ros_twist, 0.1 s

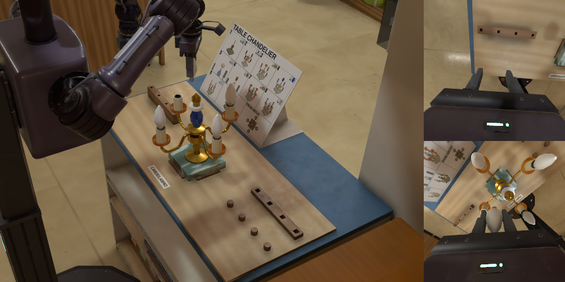R 484 49 1141, 0 0 -100, -63 -78 1, 33. L 420 364 1010, 0 0 -100, 1 -100 0, 52. Base. Camera -199 -1228 2022, 40 67 -62, 86 -50 1

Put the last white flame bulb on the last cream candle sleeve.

right_twist: {linear: {x: -0.040, y: 0.196, z: -0.155}, angular: {x: 0.00, y: 0.00, z: 0.46}}
right_gripper: {position: 0.000}
left_twist: {linear: {x: 0.000, y: 0.000, z: 0.000}, angular: {x: 0.00, y: 0.00, z: 0.00}}
left_gripper: {position: 0.052}
cmd_vel: {linear: {x: 0.000, y: 0.000}, angular: {z: 0.00}}
